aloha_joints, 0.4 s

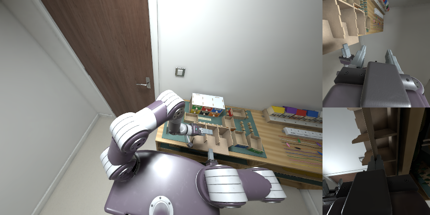R joints 77 102 40 65 -80 -95 64, 313 -317 84, 100 2 0, 0 0 -100, 5. L joints -39 32 46 97 -40 -68 79, 340 -213 319, 20 -93 -31, -18 -34 92, 60. Torso joints 928. Base. Camera 14 12 965, 58 12 -81, 20 -98 0
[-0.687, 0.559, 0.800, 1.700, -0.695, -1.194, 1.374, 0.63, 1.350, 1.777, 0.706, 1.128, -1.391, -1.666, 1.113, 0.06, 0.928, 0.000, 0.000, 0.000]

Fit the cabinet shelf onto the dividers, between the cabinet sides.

[-0.685, 0.561, 0.799, 1.699, -0.697, -1.194, 1.375, 0.63, 1.192, 1.776, 0.695, 1.126, -1.247, -1.735, 1.145, 0.00, 0.928, 0.000, 0.000, 0.000]
